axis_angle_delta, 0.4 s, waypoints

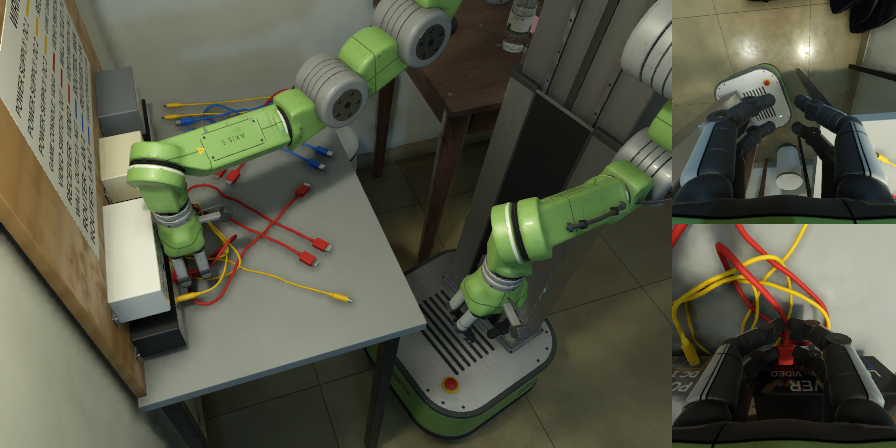R 624 -168 37, 0 2 -100, 21 98 2, 0, tips 19 -5 146, 18 11 147, -18 16 145, -18 -12 144. L 274 199 52, 1 -1 -100, 94 -35 1, 20, tips 18 18 147, 18 -18 147, -18 -18 147, -18 18 147. Base. Camera 702 426 841, -34 -53 -78, -84 54 0

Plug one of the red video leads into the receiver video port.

right position: 0.4 -0.2 0.0; rotation: -0.14 -0.98 -0.15 1.8; thumb: 0.0 4.1 -3.6; index: 0.0 -5.6 -5.6; middle: 0.0 -5.3 -4.6; ring: 0.0 5.0 -4.4
left position: 0.4 -0.1 -0.1; rotation: 0.32 0.95 0.00 0.3; gripper: 1.9; thumb: 0.0 -0.1 0.0; index: 0.0 -0.1 0.1; middle: 0.0 0.0 0.0; ring: 0.0 0.1 0.0
base: 0.0 0.0 0.0
